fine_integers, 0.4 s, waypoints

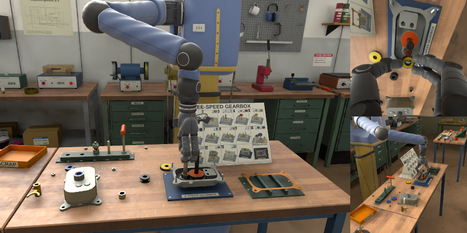R 807 -173 120, 0 0 -100, 99 16 0, 19, tips 0 -24 159, 15 18 161, -15 18 160. Base. Camera 1659 -272 552, -95 6 -31, 6 100 2
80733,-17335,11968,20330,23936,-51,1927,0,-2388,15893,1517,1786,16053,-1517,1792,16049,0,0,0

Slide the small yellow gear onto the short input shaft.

80714,-17316,11144,20333,23930,-33,465,0,-1484,15447,1517,1024,15703,-1517,1030,15698,-2,-2,4
